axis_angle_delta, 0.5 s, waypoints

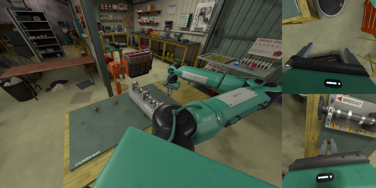R 127 -693 202, 0 0 -100, 99 -14 0, 11. L 377 296 574, -1 0 -100, -57 82 1, 110. Base. Head -66 38. Camera 87 -79 661, 32 -71 -62, -91 -41 0

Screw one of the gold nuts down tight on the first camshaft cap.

right position: 0.9 2.5 1.2; rotation: 0.01 -0.01 1.00 22.1; gripper: 0.0
left position: 0.0 0.0 0.0
base: 0.0 0.0 0.0
head: 0.1 0.0
